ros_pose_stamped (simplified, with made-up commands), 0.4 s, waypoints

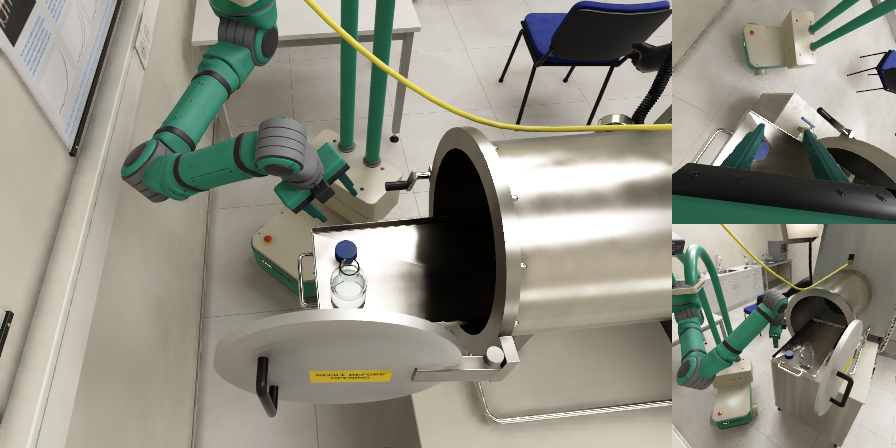R 282 460 102, -43 4 -90, -86 28 42, 70. Camera 737 834 861, -45 -37 -82, -63 78 0
pose: {position: {x: 0.2816, y: 0.4599, z: 0.1023}, orientation: {x: 0.582, y: -0.783, z: -0.147, w: 0.165}}
gripper: {position: 0.0703}

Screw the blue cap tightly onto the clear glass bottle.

pose: {position: {x: 0.3138, y: 0.5115, z: 0.0744}, orientation: {x: 0.736, y: -0.676, z: -0.020, w: 0.013}}
